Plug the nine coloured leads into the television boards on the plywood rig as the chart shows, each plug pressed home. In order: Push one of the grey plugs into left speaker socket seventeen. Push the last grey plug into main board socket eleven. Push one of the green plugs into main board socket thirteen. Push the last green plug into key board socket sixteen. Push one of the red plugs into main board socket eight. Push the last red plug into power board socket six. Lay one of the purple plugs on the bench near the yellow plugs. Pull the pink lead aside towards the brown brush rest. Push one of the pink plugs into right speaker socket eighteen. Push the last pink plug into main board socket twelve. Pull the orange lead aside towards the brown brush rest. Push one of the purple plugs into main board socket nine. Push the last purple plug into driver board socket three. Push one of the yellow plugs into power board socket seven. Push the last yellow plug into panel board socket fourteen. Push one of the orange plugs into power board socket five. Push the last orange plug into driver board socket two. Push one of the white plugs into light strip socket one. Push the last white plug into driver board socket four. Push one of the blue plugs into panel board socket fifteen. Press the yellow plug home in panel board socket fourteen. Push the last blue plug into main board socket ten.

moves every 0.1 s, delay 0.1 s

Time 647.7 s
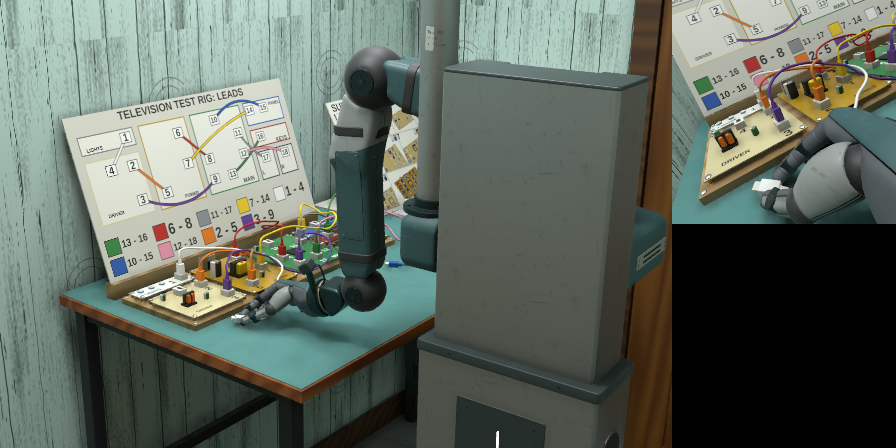C518 R461671639413547486484500599001t514536624i516559625m507545565e517562617

R500479500t502510497i502490497
R500486500t502508498i501492498
hold
R500499499
hold
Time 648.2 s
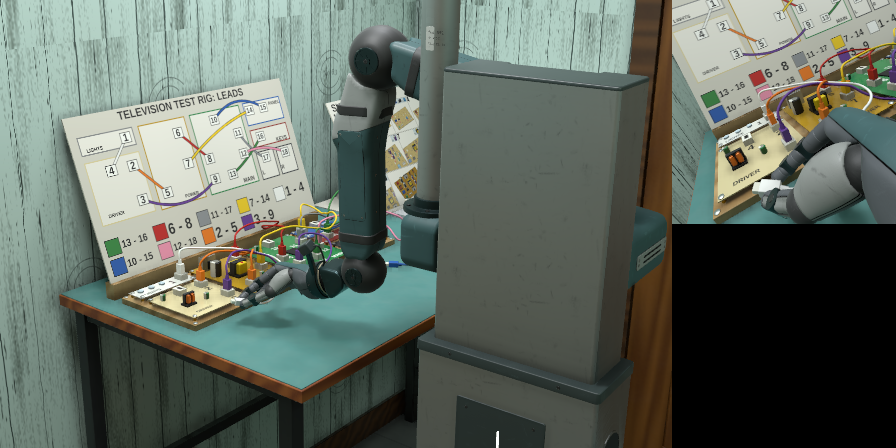C518 R461666639413547486484500599002t514535625i516559626m507544564e518556616

R500497503500500499500
R501484520502501490500
R503468539503501481500
R505459550504500476500t502510497i502491497m500501499
R505458551505497475500t502511496i502489496
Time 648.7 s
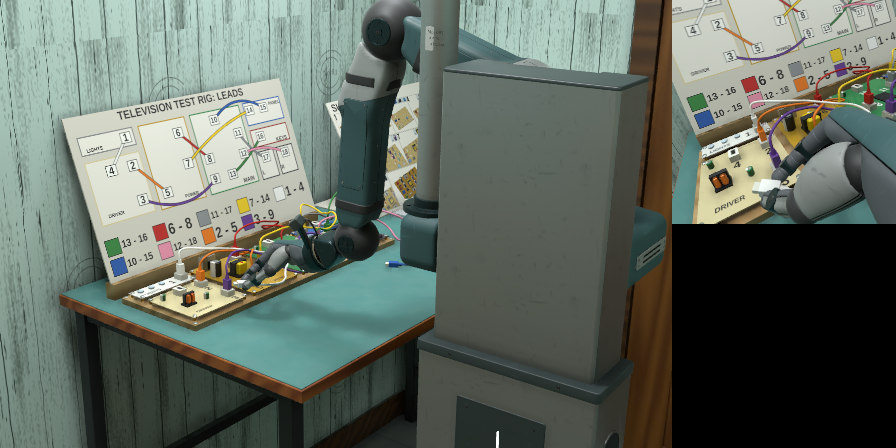C518 R463655655428568488484500599002t515535625i516559626m507545563e527539617

R504458552506494475500t502513496i502487496
R505459553506492475500t502515495i502486495
R505460553507489475500t501516494i502485494
R505460552508485475500t502518493i503483493
R504460552509482476500t502518494
